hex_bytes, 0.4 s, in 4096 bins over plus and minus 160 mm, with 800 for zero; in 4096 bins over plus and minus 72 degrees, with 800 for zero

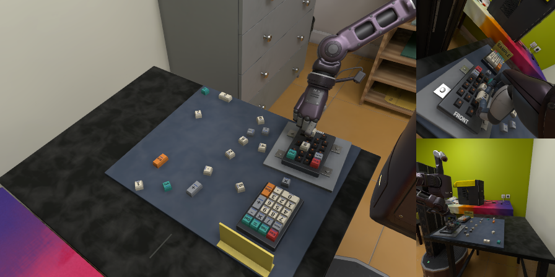R 222 593 571, 0 100 0, -52 0 -86, 7, tips 15 25 90, 15 52 92, 6 37 58, -8 35 51, -18 34 46. Base. Camera 665, -5 72 69, 100 6 0

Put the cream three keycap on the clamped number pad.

7F77F580C800800800F3B800800800800800800800800800800800800800800800800800800
